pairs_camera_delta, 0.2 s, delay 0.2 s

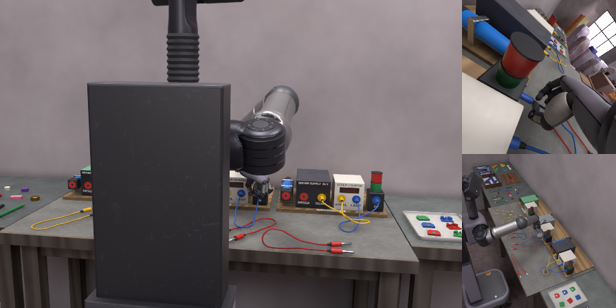R 91 139 1505, 5 94 34, 94 7 -33, 0, tips 14 29 90, 16 47 91, 5 37 57, -8 34 52. Base. Camera 469, 1 -98 -19

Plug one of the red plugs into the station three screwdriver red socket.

position x=+35 y=-26 z=-76 rotation rx=-1.9 ry=+11.5 rz=+3.2 grip=+12 thumb thumb_x=+1 thumb_y=-7 thumb_z=+1 index index_x=-2 index_y=+10 index_z=+1 middle middle_x=+0 middle_y=-1 middle_z=+5 ring ring_x=+0 ring_y=+0 ring_z=+4 | base forward=+0 left=+0 turn_left=+0.0
